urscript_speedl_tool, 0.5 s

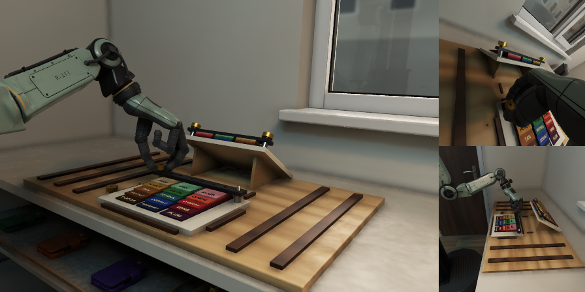R -132 206 815, 0 100 0, 98 0 19, 24, tips 19 35 148, 30 78 150, 8 78 149, -13 51 68. Camera 277, 0 20 98, 100 -3 0

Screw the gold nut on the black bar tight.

speedl(in_tool([0.000, 0.001, -0.001, 0.00, 0.00, -1.23]), a=5)
rq_move(194)
set_thumb([0.000, -0.002, 0.000])
set_index([0.000, 0.003, 0.000])
set_middle([0.000, 0.003, 0.000])
set_ring([0.000, -0.004, 0.021])
